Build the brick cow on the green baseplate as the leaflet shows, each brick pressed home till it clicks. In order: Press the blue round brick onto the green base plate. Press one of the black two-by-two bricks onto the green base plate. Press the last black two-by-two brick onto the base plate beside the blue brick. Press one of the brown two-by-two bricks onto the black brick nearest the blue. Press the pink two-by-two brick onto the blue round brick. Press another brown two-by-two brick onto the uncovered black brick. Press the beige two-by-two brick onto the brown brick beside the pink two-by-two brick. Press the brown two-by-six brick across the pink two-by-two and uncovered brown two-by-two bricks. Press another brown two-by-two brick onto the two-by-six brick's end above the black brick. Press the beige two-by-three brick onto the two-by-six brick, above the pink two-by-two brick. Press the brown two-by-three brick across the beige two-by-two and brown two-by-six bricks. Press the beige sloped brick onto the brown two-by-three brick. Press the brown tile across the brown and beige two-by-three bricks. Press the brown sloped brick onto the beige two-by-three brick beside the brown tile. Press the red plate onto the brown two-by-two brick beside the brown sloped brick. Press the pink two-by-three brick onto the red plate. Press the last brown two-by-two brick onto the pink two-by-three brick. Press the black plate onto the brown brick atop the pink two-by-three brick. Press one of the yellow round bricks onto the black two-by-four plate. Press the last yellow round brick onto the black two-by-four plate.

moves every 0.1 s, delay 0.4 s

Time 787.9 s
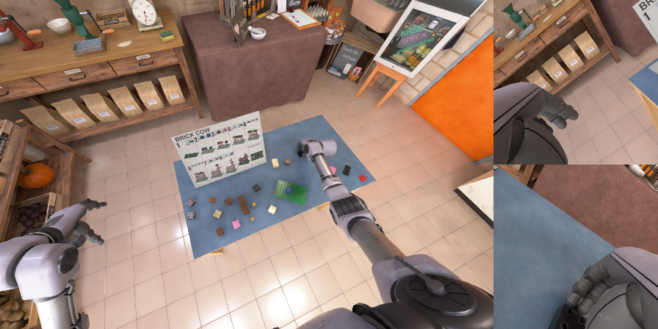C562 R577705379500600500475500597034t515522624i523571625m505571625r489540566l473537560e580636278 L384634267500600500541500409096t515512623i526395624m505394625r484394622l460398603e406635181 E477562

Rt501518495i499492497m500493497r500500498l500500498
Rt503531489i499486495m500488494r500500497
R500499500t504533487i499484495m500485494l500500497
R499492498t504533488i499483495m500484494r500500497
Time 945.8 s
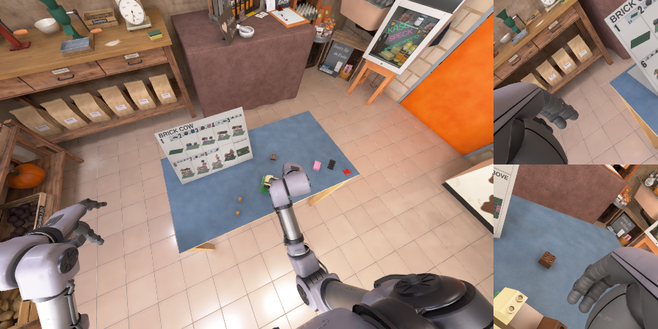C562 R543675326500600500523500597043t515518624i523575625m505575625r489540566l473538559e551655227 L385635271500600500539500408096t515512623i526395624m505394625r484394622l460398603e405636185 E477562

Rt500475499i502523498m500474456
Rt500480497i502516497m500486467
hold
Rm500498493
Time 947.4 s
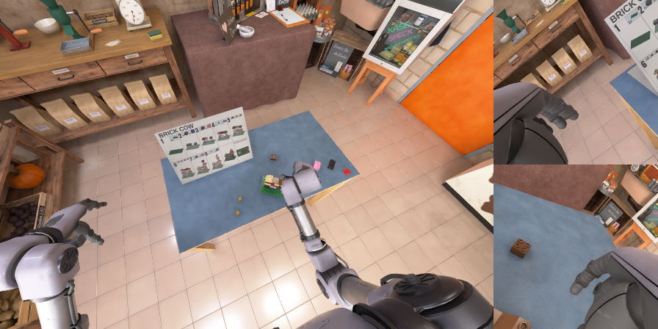C562 R561680330499600500539501592046t515504626i524585622m505543575r489540566l473538560e576654233 L385634272500600500539500408096t515512623i526395624m505394625r484394622l460398603e405636185 E477562

R551514512501521499500t500510490
R551515512500521499500t500503502i499494499m500500499l500500499
R550515513500521500500t500498500i500499500m500500499
R550514512500521500500t500501498m500500499
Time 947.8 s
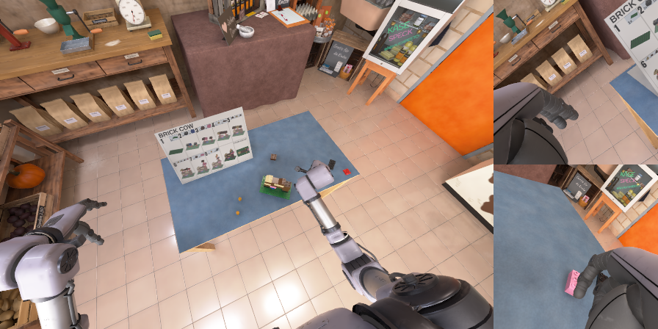C562 R582687335499600499562501578034t515511616i524575610m505543575r489540566l473538560e594649239 L385634272500600500539500408096t515512623i526395624m505394625r484394622l460398603e405636185 E477562

R551514512500520499500t500501495m500500501
R550514512500519499500t500503497m500500501l500500501
R550515512500518499500t500501500i500497499m500500501l500499500
R549515512500516499500t500502500i500501500
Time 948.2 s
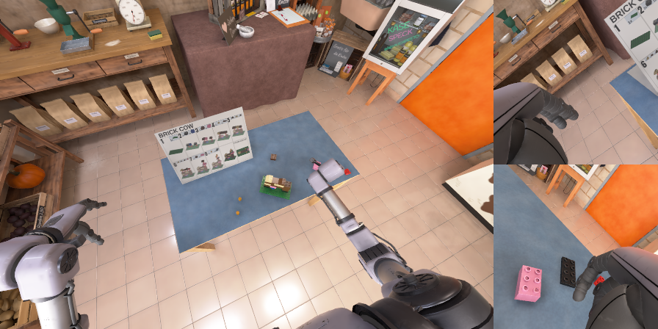C562 R604693340499600500583501556028t515515613i523572609m505544574r489540566l473538559e603643247 L385634272500600500539500408096t515512623i526395624m505394625r484394622l460398603e405636185 E477562

R544513511500512500500t500501500i500501500
R539511509501510500500
R530509507501507499500
R519506505500504499500
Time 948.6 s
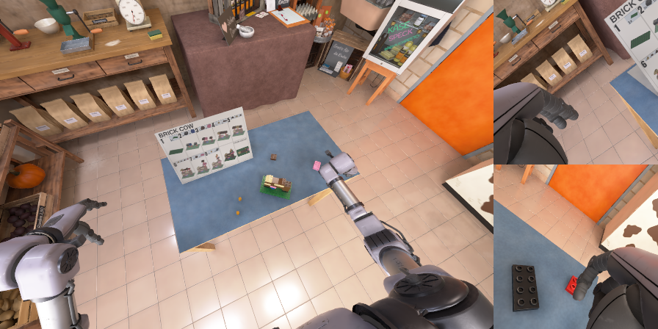C562 R625699345500600499595501531025t515518609i523572609m505543575r489540566l473537559e605639257 L385635272500600500539500408096t515512623i526395624m505394625r484394622l460398603e405636185 E477562

R508503503
R502501501
hold
hold
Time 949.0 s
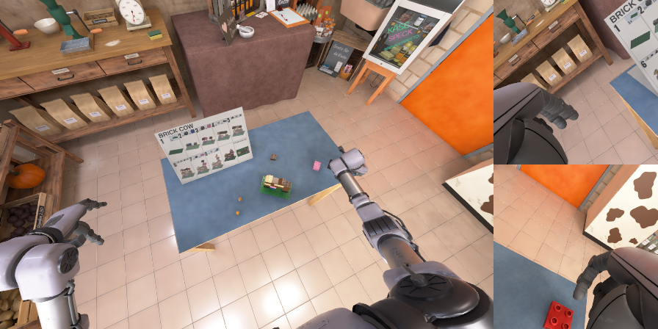C561 R640704349500600500598500518025t515519609i523574609m505543575r489540566l473537559e603636265 L385635272500600500539500408096t515512623i526395624m505394625r484394622l460398603e405636185 E477562

R499507500
R499513499
R499516499500499500500
R500514500
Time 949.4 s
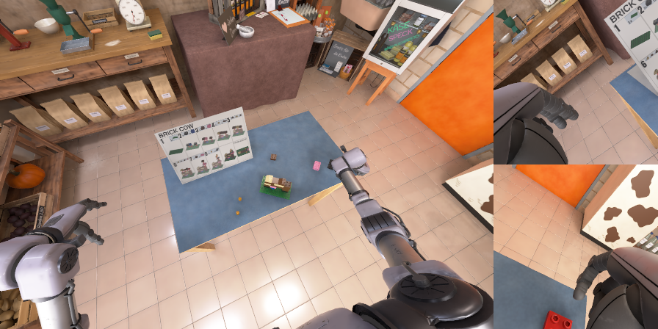C562 R642704349500600500598500518025t515519609i523574609m505543575r489540566l473537559e603636265 L385635271500600500539500408096t515512623i526395624m505394625r484394622l460398603e405636185 E477562

R500510501
R500506500
hold
hold
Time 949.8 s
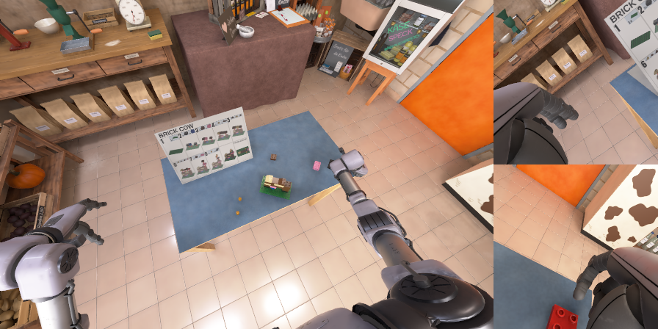C561 R642709349500600500598500519025t515519609i523574609m505543575r489540566l473537559e600637267 L385635271500600500539500408096t515512623i526395624m505394625r484394622l460398603e406636185 E477562

hold
Rt500503500i500498500
Rt500506500i500495500
hold
